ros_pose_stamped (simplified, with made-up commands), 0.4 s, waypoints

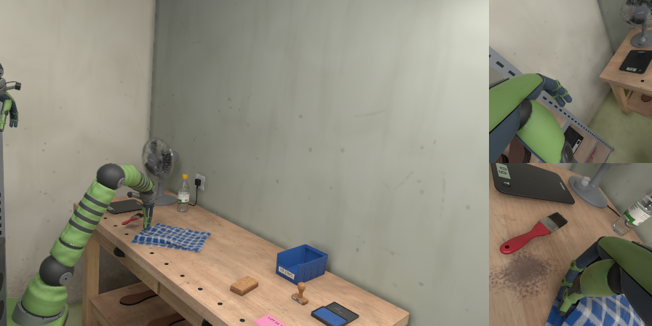R 540 -545 18, -7 2 -100, 97 -24 -8, 0, tips 14 24 146, 23 39 143, 6 39 142. L 360 20 508, 0 0 -100, -100 0 0, 118, tips 15 27 141, 23 -110 144, 6 -110 144. Camera -1447 -578 816, 95 -21 -21, -19 -98 10
right_pose: {position: {x: 0.5405, y: -0.5450, z: 0.0176}, orientation: {x: -0.788, y: -0.614, z: 0.022, w: 0.031}}
right_gripper: {position: 0.0000}
right_thumb: {thumb_x: 0.0137, thumb_y: 0.0241, thumb_z: 0.1464}
right_index: {index_x: 0.0230, index_y: 0.0387, index_z: 0.1426}
right_middle: {middle_x: 0.0059, middle_y: 0.0395, middle_z: 0.1425}
left_pose: {position: {x: 0.3602, y: 0.0202, z: 0.5082}, orientation: {x: 0.707, y: -0.707, z: -0.001, w: 0.000}}
left_gripper: {position: 0.1181}
left_thumb: {thumb_x: 0.0151, thumb_y: 0.0275, thumb_z: 0.1409}
left_index: {index_x: 0.0231, index_y: -0.1102, index_z: 0.1438}
left_middle: {middle_x: 0.0061, middle_y: -0.1103, middle_z: 0.1437}

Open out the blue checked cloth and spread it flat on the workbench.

right_pose: {position: {x: 0.5497, y: -0.5513, z: 0.0205}, orientation: {x: -0.799, y: -0.601, z: 0.019, w: 0.026}}
right_thumb: {thumb_x: 0.0153, thumb_y: 0.0361, thumb_z: 0.1465}
right_index: {index_x: 0.0211, index_y: 0.0339, index_z: 0.1401}
right_middle: {middle_x: 0.0061, middle_y: 0.0372, middle_z: 0.1412}
left_pose: {position: {x: 0.3608, y: 0.0196, z: 0.5080}, orientation: {x: 0.708, y: -0.707, z: -0.001, w: 0.000}}
